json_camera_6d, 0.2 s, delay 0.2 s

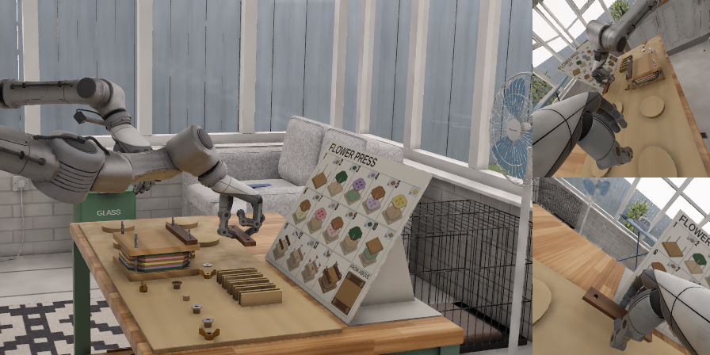R -54 127 1810, 1 98 20, 95 -7 30, 10, tips 16 30 122, 19 66 123, 7 47 76, -11 43 68. L -323 21 1999, -3 98 18, -78 -14 62, 34, tips 14 -26 134, 25 -75 135, 6 -76 135, -11 -76 131. Base. Camera 526, 3 -98 -19
{"right": {"position": [-0.054, 0.127, 1.810], "rotation": [-0.308, -0.188, 0.933, 0.951, -0.071, 0.300], "gripper": 0.010, "thumb": [0.016, 0.030, 0.122], "index": [0.019, 0.066, 0.123], "middle": [0.007, 0.047, 0.076], "ring": [-0.011, 0.043, 0.068]}, "left": {"position": [-0.323, 0.021, 1.999], "rotation": [-0.631, 0.127, -0.766, -0.776, -0.136, 0.616], "gripper": 0.034, "thumb": [0.014, -0.026, 0.134], "index": [0.025, -0.075, 0.135], "middle": [0.006, -0.076, 0.135], "ring": [-0.011, -0.076, 0.131]}, "base": [0.000, 0.000, 0.000]}

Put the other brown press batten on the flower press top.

{"right": {"position": [-0.117, 0.075, 1.766], "rotation": [-0.338, -0.184, 0.923, 0.941, -0.076, 0.329], "gripper": 0.000, "thumb": [0.017, 0.038, 0.120], "index": [0.019, 0.059, 0.120], "middle": [0.007, 0.047, 0.072], "ring": [-0.011, 0.045, 0.063]}, "left": {"position": [-0.323, 0.021, 1.998], "rotation": [-0.630, 0.128, -0.766, -0.776, -0.135, 0.616], "gripper": 0.034, "thumb": [0.015, -0.026, 0.134], "index": [0.025, -0.076, 0.135], "middle": [0.006, -0.076, 0.136], "ring": [-0.011, -0.076, 0.131]}, "base": [0.000, 0.000, 0.000]}
